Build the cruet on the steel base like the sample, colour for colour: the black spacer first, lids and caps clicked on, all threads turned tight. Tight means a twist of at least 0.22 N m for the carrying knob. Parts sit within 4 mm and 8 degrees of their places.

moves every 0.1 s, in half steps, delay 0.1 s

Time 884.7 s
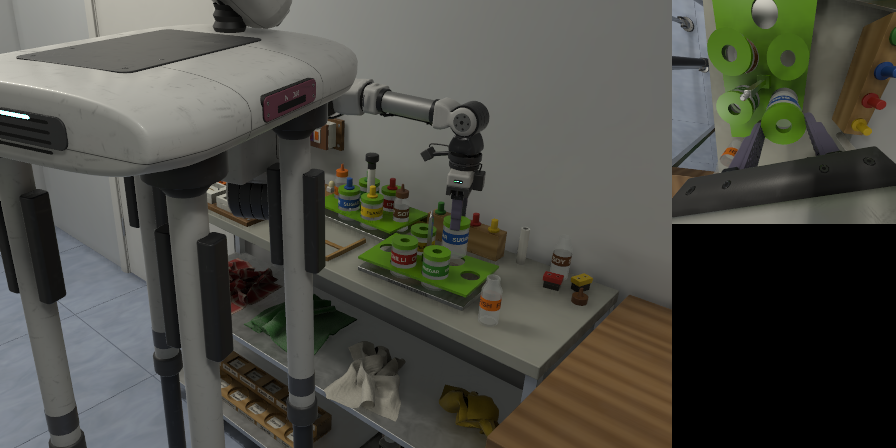C525 R575646569500600500532500595055e497588612

R500526503500472500500
R501520502500466500500
R500516500500462500500
R500516500502462499500
R502518499502464499500
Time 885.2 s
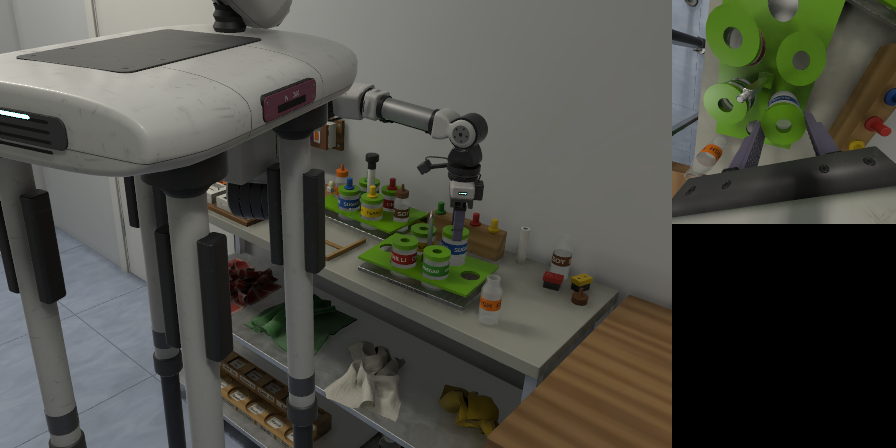C525 R575653569500600500509500600055e497589613

R502520499500476500500
R500518497
R500512500
R498508501
hold
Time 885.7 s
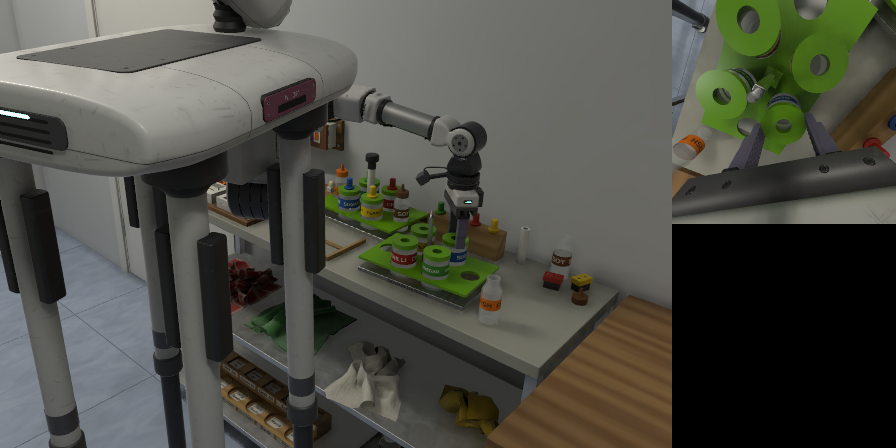C525 R575657569500600500491500600055e497589612

hold
R500504500500500500510
hold
hold
hold
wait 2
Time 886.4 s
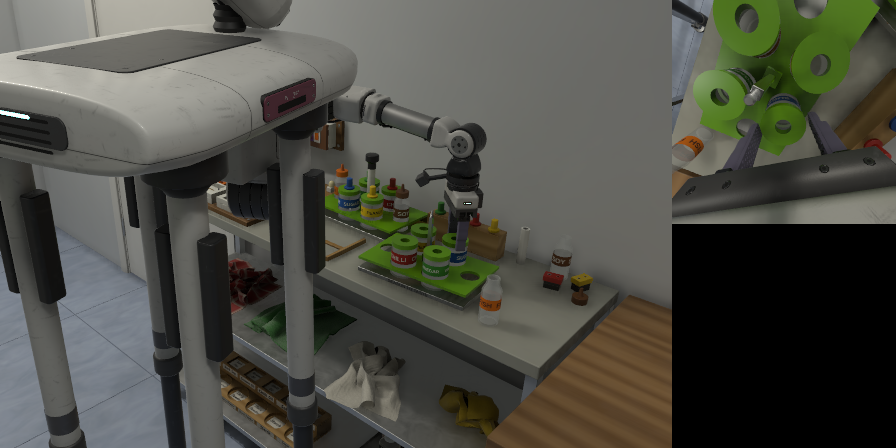C525 R575658569500600500491500600065e497590613

R498488501
R495468504
R487446513
R473430523500502500500
R457420536500502500481e440474503
